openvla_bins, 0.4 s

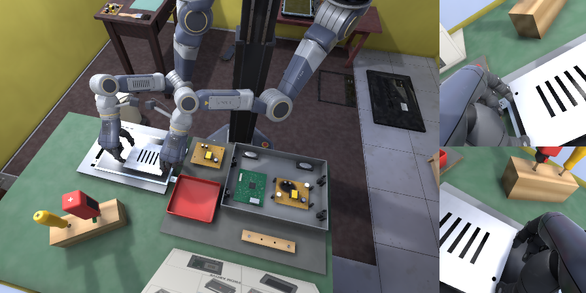R -327 20 780, 19 54 82, -23 83 -50, 34, tips 15 13 124, 15 80 125, 6 43 74, -10 40 66, -21 39 60. L -178 51 762, -19 46 87, 23 -84 50, 34, tips 15 -13 124, 15 -80 125, 6 -43 75, -10 -40 66, -22 -39 60. Base. Camera 1576, 1 -52 -86

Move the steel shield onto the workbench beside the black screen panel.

129 132 136 128 128 128 88 128 128 128 128 128 128 128 128 128 128 128 128 128 128 128 129 133 136 128 128 128 88 128 128 128 128 128 128 128 128 128 128 128 128 128 128 128 128 128 128
